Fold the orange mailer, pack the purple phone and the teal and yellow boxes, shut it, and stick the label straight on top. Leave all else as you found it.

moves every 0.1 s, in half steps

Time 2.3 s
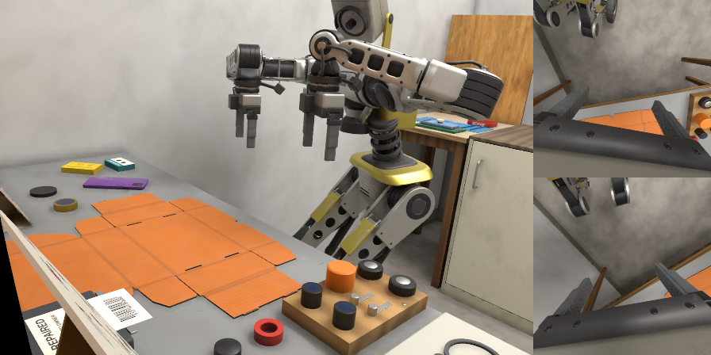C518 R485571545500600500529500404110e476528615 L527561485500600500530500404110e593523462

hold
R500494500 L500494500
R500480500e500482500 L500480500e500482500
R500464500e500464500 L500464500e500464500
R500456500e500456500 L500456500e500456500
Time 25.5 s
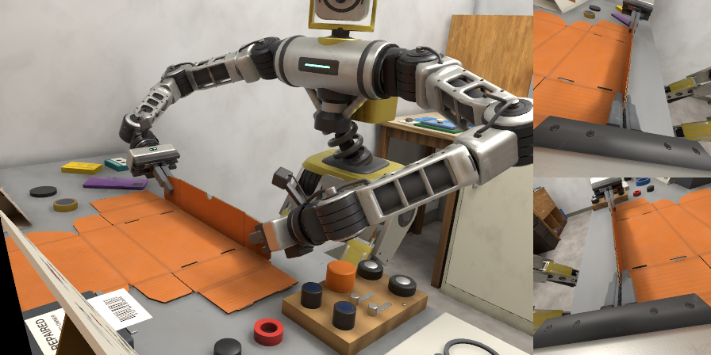C518 R449589491557550435425498433002e433539594 L496590438443550565576502565002e591531416

R512500503480486528500 L503500509475514524500
L498500506
hold
hold
R507500497502500501538 L497500505498500499538
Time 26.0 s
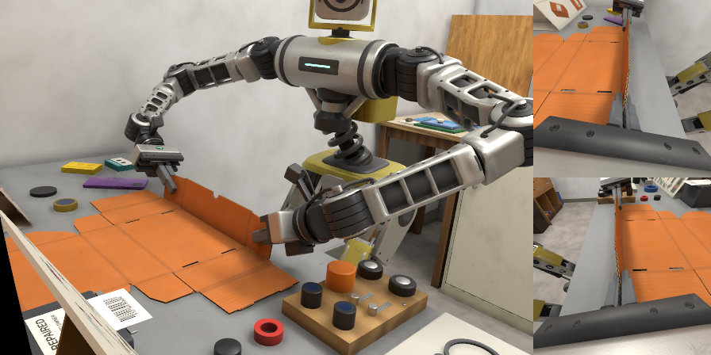C518 R450589492555550433430483430002e433539596 L497590439441550563578517560002e593531417

hold
R503502499
hold
R499502502511502512500 L501502498487498491500
R499504502528506530500 L504504498466492476500
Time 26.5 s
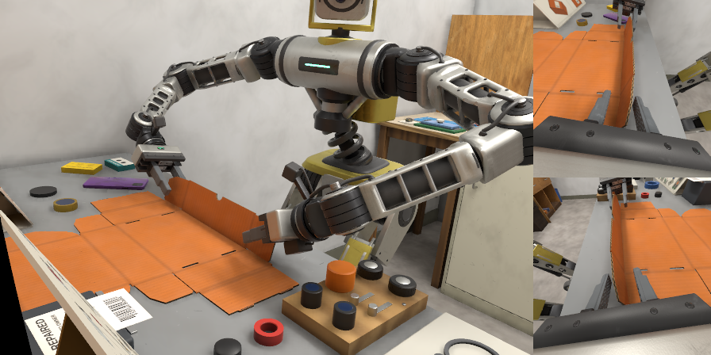C518 R450590492553555435431483430040e433538596 L496590439442554561579517559040e593530416

R497504505540510545497 L503502495452488464497
R496502507544512550500 L504502493447486461500
R493502507545514548500 L505500492447486461500e442418491
R490500508546516551500 L506498490445486460500e428426494
R487498509553516558500 L509496487437484454500e406444499
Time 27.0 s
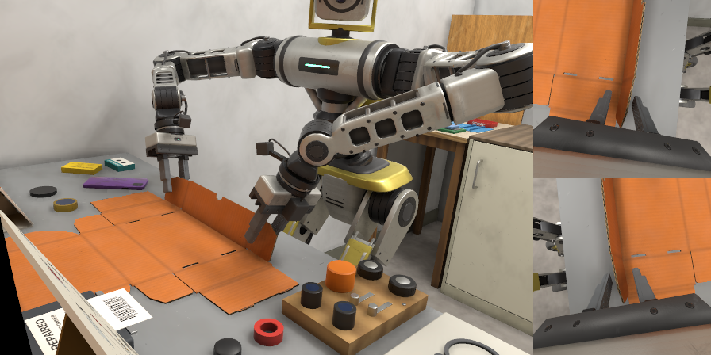C518 R449590494513592462431481430037e427529584 L498590438465592518579519559037e582510414

R487494509553516558463 L510494485436484456463
R491494506531512537500 L503492488460490474500
L500496496487496491500
hold
R497500498503490502500 L497500498497508498500
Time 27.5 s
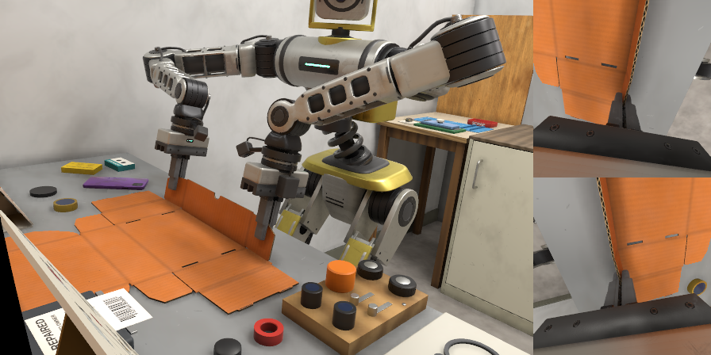C518 R448589495485598485431479431002e425527567 L499589436484598487578521559002e567504415

R489498488509454508500 L487498491491544492500
R485494476516418513500 L473494487485580486500
R486494467518402516500 L466494490482598484500
R493494462518396516500 L462494497482604484500e459484512
R501494462518394516500e502476456 L462494507482606484500e458484513
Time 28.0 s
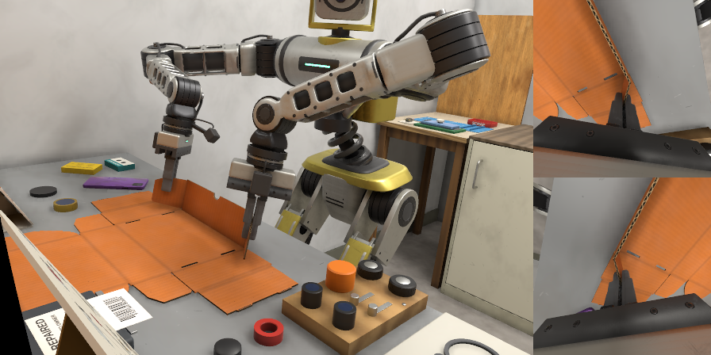C518 R445588488485598486498486401002e425524561 L492588434484598487598515489002e560502417

R508496462518394516500e505476456 L462496514482608484500e458488513
R516498465516392515500 L468498520482608484500e461492513
R524500470516392515500 L473498528482606484500e462492514
R528500475516396515500 L478500531483604486500e464494515
R531502482516398515500 L484502532484602485500
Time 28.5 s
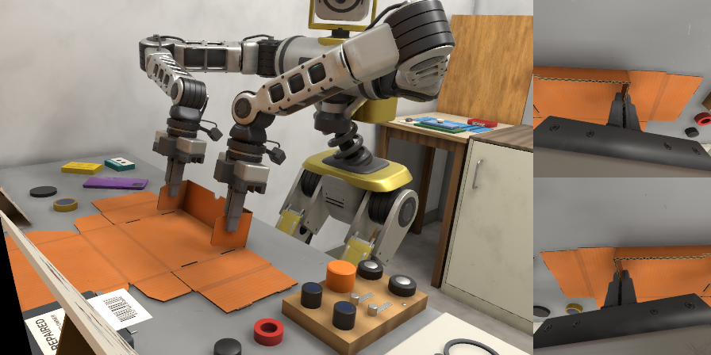C518 R450587479484598487584506446002e427519549 L484587440484598486542494409002e550499421

R534504488515404514500 L493504533485596486500
R529504495512418510500 L499506531487582487500
R518502497508452505500 L501504517493548493500
R503500499500494500500 L502500501500506500500
R482498503491548492500 L500498481507452507500
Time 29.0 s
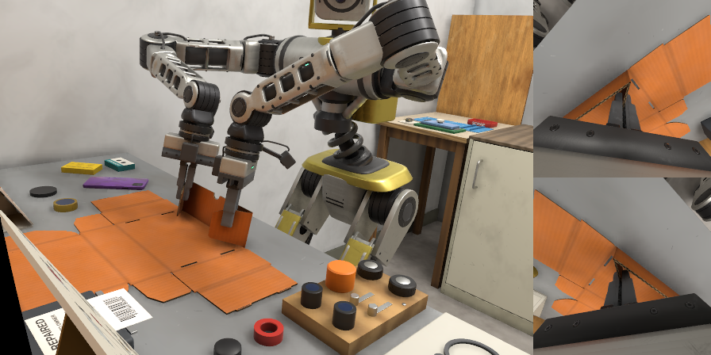C518 R455588477484598487599516500002e428517544 L483588446484598486487484402002e546499422

R467496507484588487500 L503496466516412513500e520502491
R464496515482604484500 L510496462518396516500
R467496522482606484500 L518496464516394515500
R474500526484600485500 L522500469516400515500
R479500525486586489500 L522502476513414513500
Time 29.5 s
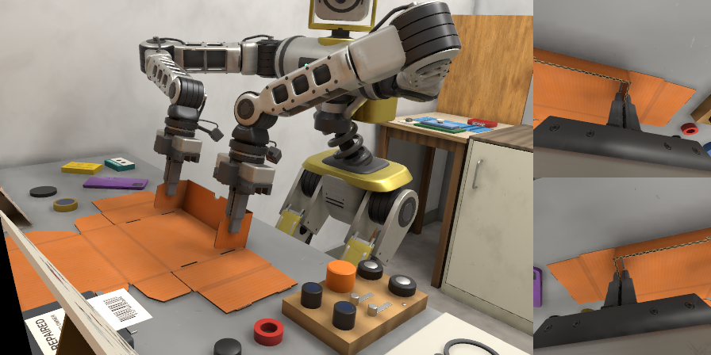C518 R447587482484598486559498420002e426521554 L486587437484598486572502431002e554500419

R487500516493550493500e496502521 L515500488507450507500
Re498494506
R500500500500502500500 L501500498
hold
hold
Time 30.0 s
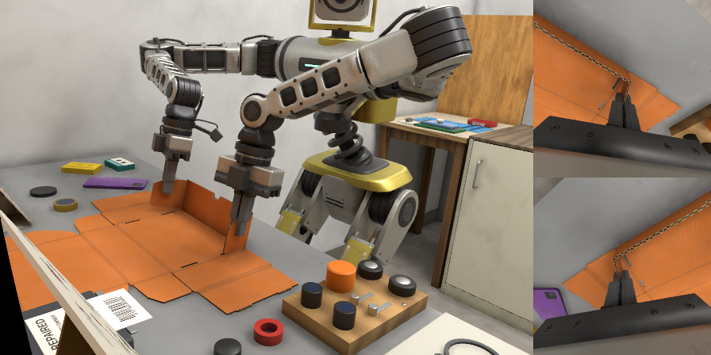C518 R446587483484598486539494408002e425521556 L488588435484598486585507448002e556501418

R500500500500498500528 L500500500500500500528
hold
hold
hold
R501492503500502500509 L502490501500498500509
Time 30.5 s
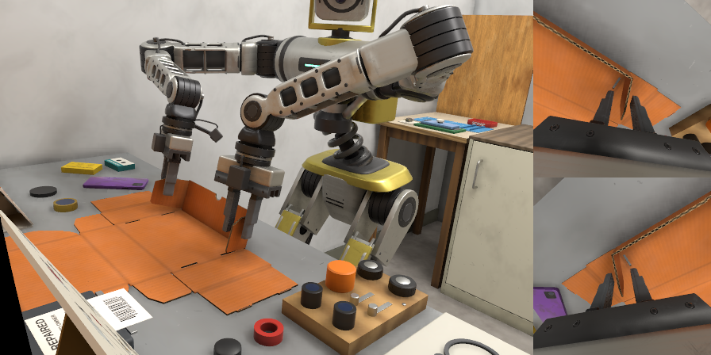C518 R446587483484598486540494409030e425521556 L488588435484598486585507448030e556501418

R505456508499510497500 L508454503501490498500e511470505
R506428513499524494506 L512428503506478499506e523458505
R493442515500550488500 L512442493512450500500
R480470509500574481506 L509470479517424499506
R471486505500590478500 L501486472523412498500
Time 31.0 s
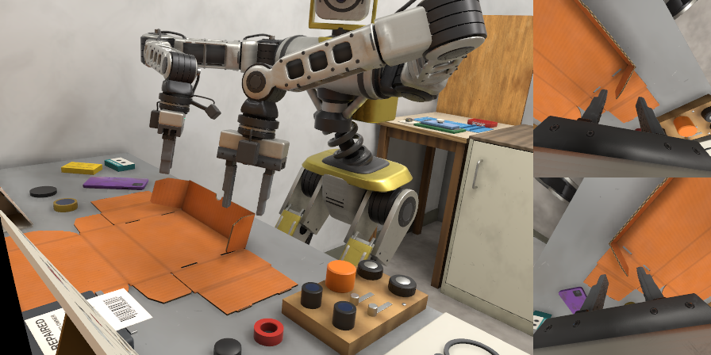C518 R444575486489599491504491400051e425516559 L490575434489599489598509484051e561495418

R471492505500594478504 L500492471523406498504e500502500
R473494502500594478500 L500494471521404497500e500500500
R474496500500594481503 L497496475518406497503e500502500
R475498498501594484500 L494498477516408498500e497502501
R477500495501592487500 L490500479513410499500e494500501
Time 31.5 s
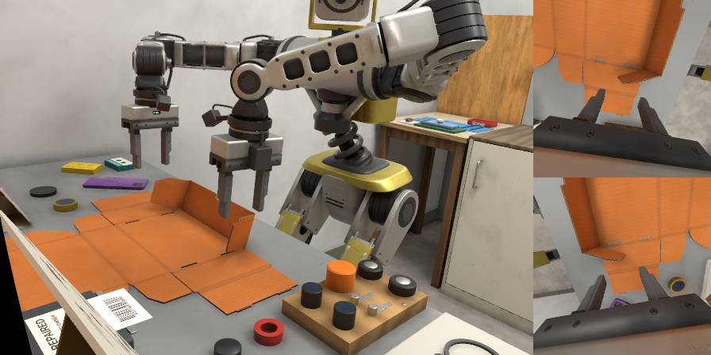C518 R437573487502600495423498436058e425518561 L489573426495600502573502568058e560496418

R478502493502590489500 L488502482511410498500e492498502
R481504493503588492500 L488504485508412498500e488496504
R482506491503586495500 L487506487505414496500
R483506489503584495500 L484504487505416496500
R484506487503584495500e500494488 L484506487505416496500
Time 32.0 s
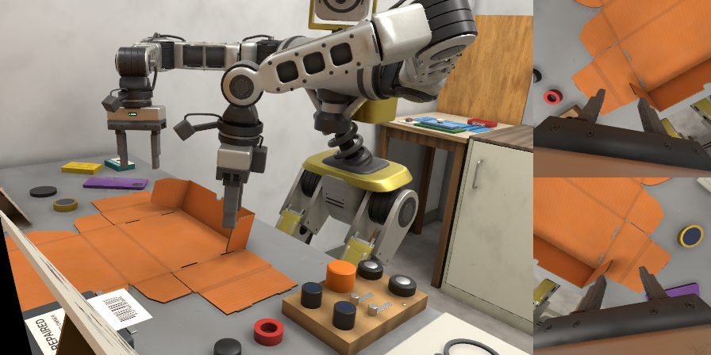C518 R431574484505600494401506515058e425519560 L486574422494600506498494600058e557495419

R484506487505586496500 L484508487503414495500e484508502
R484506487505586496500 L486508489503414495500e483512501
R485508490505576496500 L488508490503424495500
R492506495503544499500 L490504494502456497500
R498502499500514500500 L497500498501486498500
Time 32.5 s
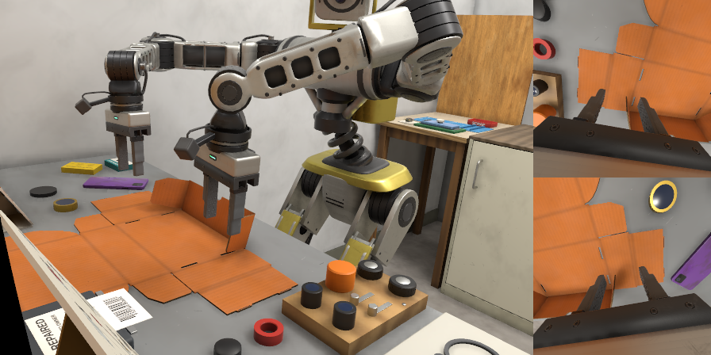C518 R428576481505600495434507574058e425518556 L482576419495600505435493576058e552496420

R500500500500502500500 L500500500500498500500
hold
R500500500 B502500500
B511500500
L500500500 B526500500
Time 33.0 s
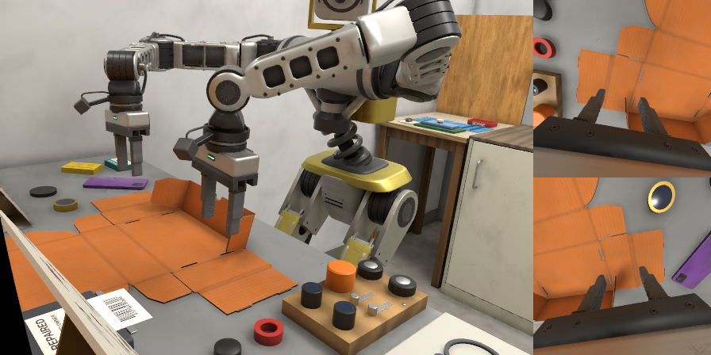C518 R427576480504600495434507575058e424518555 L481576418495600505434493575058e551496419

B539500500
B544500500
B539500500
B525500500
hold
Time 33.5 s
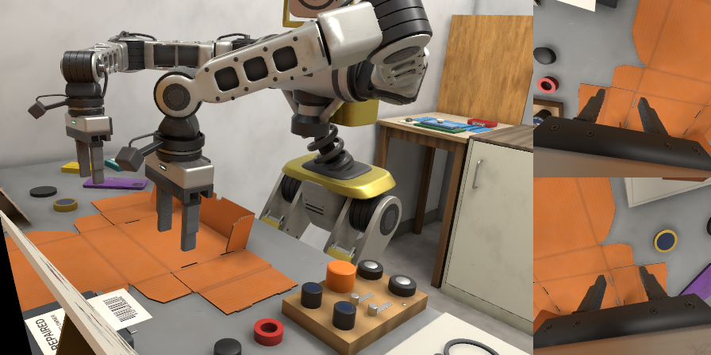C518 R412577466505600495434507575058e410518541 L466577404496600506434493575058e537496405

hold
hold
hold
hold
hold
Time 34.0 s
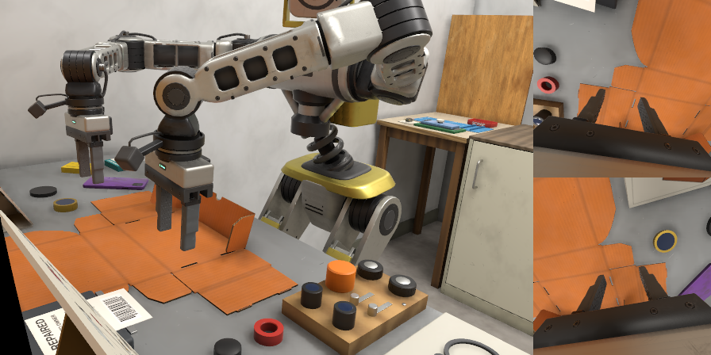C518 R412576467504600495434507575058e410518542 L467576405495600505434493575058e537496406

R501536503 L497536501
R501574503500502500500 L496574502500502500500
R501588503 L496590502e484558492
R503580502500502500500 L496580500500502500500e487556494
R502554501 L497554501e489538498
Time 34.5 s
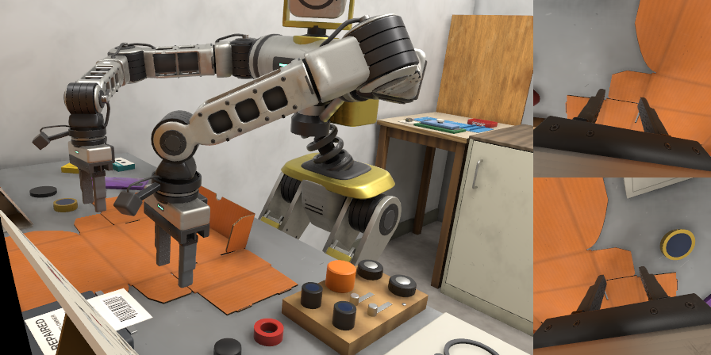C518 R413593467505600495435506576058e410526541 L466593405496600506435493576058e533507404

R501526498 L497526501
R501512498 L499512502
R503512499 L499512502
R505508496 L497508505
R506502494 L495502508
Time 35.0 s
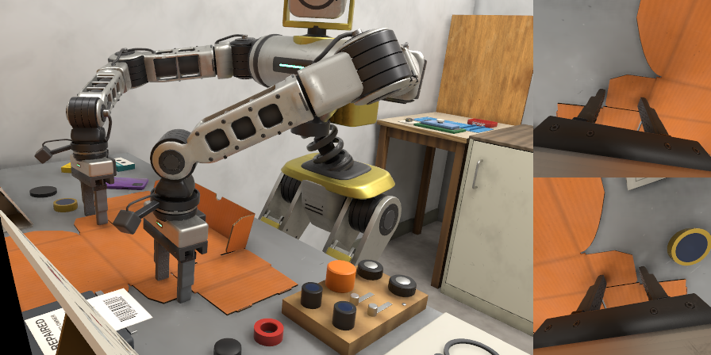C518 R413598467504600495435506576058e411528540 L465598406496600505435493576058e532510405

R505500492 L492502509
R506500490 L492500509
hold
hold
R504494493 L496494507
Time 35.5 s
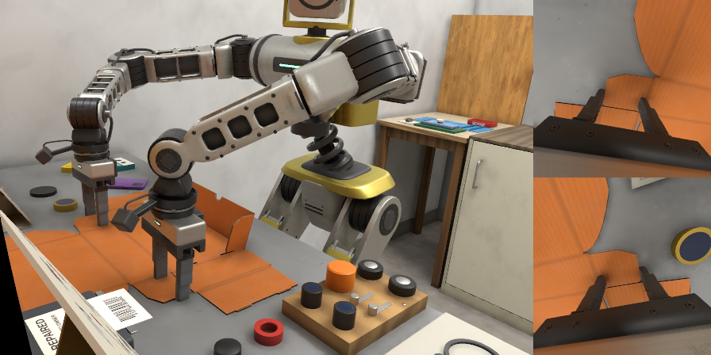C518 R414598466504600496436505576059e411528539 L465598406496600505435494576059e531510405

R506488494 L496488507
R507480493 L493478507
R508474491 L492474509
R509470489 L491470511
R511468486 L489468514
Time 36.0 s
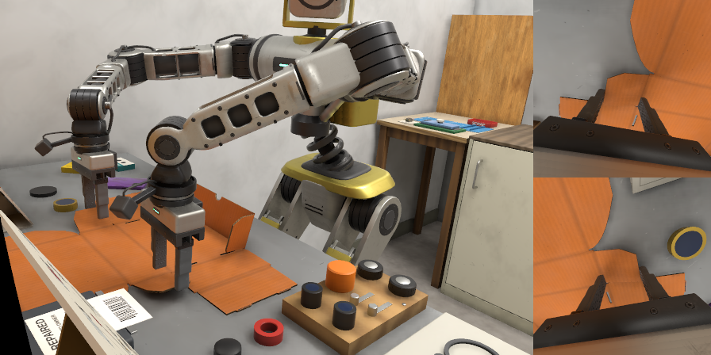C518 R414593466504600496436505576059e411526539 L464593407496600505435494576059e531507405

R513466484 L487468516
R513470484 L489472514
R501486498 L499488502
R490506512 L510508488
R484536518 L516536482
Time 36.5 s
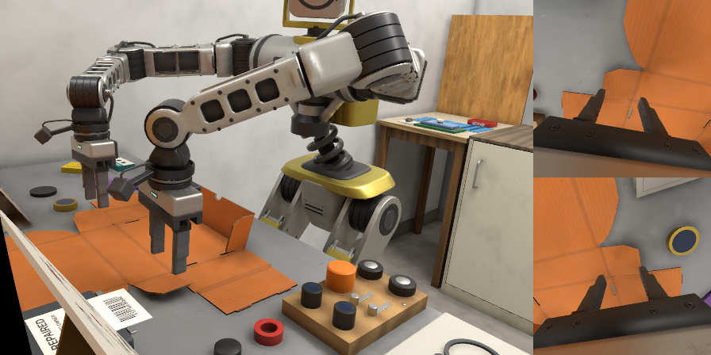C518 R415588464504600496435506576058e410524539 L463588408496600505435493576058e532505405

R489556514 L513556487
R499540502 L501540498
R509508489 L491506511
R511480486 L487480516
R513466484499500497500 L486466515501500498500
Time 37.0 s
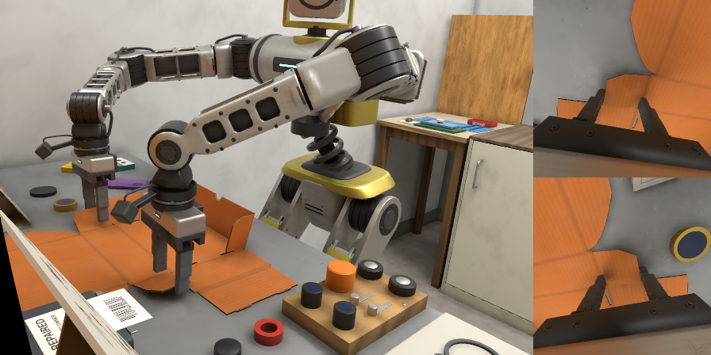C518 R414595465504600496436506576059e411527539 L464594407496600505435494576059e531509405

R519460479502498494500 L481462521505502496500
R521462475506498490500 L479464525510502492500
R524472470513500484500 L474472529516500486500
R526480467517500478500 L472480532519500481500
R525488469519498474500 L473490530522502476500
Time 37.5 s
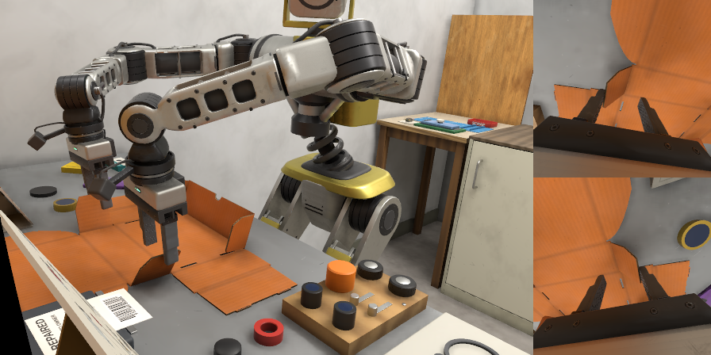C518 R419586459516599506436506577058e414524528 L459586413507599514435494575058e523508409

R523498472519498474483 L477498525522502476483
R509508479515498476500 L481506511522502481500
R495510485511496479500 L483510496520504484500
R490512489509496482487 L488514492518504488487
R492524495508498491500 L494524494508502491500
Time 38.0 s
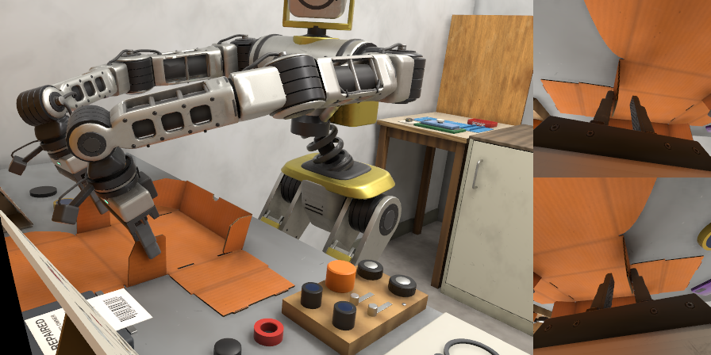C518 R421587454535592519435509576030e423528512 L454587415524592532435491576030e505521423

R492532502507500500488 L500532493499500494488
R493524507 L505524492
R493514507502500501483 L506512490498500499483
R490506508 L509506487
R499504502 L502506501
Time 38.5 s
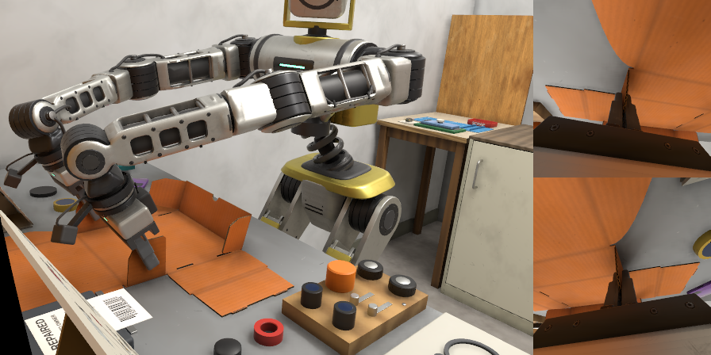C518 R418592456536590524435506576002e425530509 L456592412529591532435494576002e502527427

R498504503
hold
hold
hold
R498502503492500505500 L503504499497500508500
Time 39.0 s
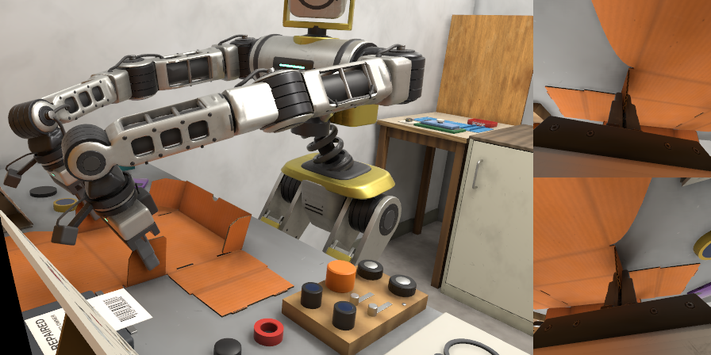C518 R418592456537590523435507576002e424530510 L456592412528590532436493576002e503526426

R500500504483500508500 L504500500495500518500
R500496507476498511500 L507498500495502526500
R502496508468496513500 L507498500494504532500
R502494511462496514500 L509496501492504538500e583456444
R502494511456492512500e467496595 L512496500495506544500
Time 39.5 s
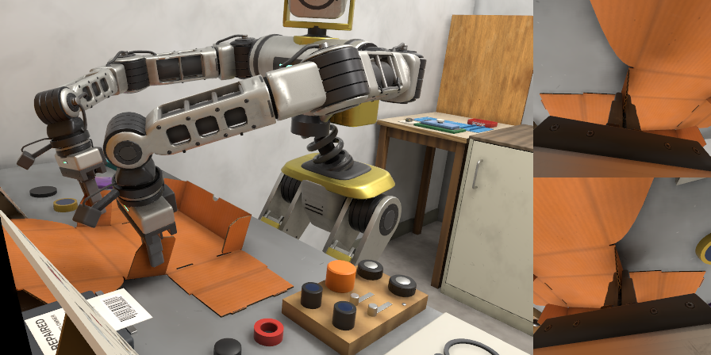C518 R419591458528596499433520572002e414529530 L457590413504596527441480578002e523514409

R502494511450486508500 L514496500500512552500
R503492514444482506500 L514496500504516557500
R503492514444480506500 L513496501504520557500
R504494512445476508500 L513496501500524555500
R502498511445472508500 L512500500500526555500
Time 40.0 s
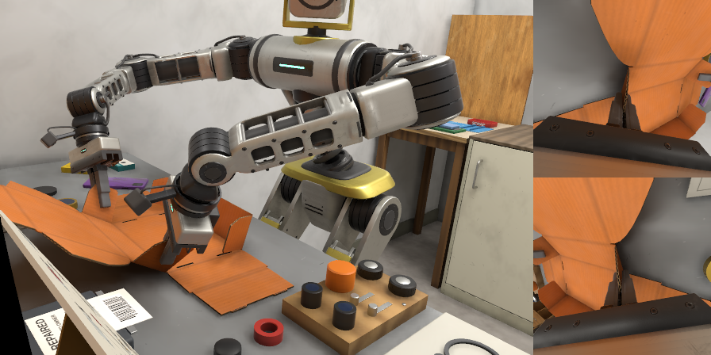C518 R419589462526586455421546542002e411533558 L461589413460585534472454584002e551518399

R502500511447470509500 L511502502499530554500
R502500508449468512500 L509502501495532552500
R503500507453466515500 L509502501494534551500
R503500507453464517500 L508502503490536548500
R505502508455462521500 L507504504487538546500
